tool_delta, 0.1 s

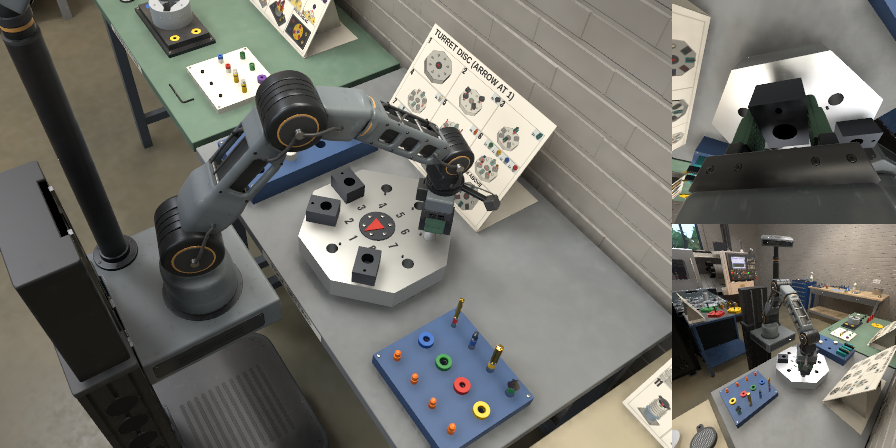R 225 1011 829, 0 100 0, -23 0 -97, 48. Base. Camera 1153, 1 78 62, 100 -2 0

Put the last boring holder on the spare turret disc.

R499501502500500500490 B500500500
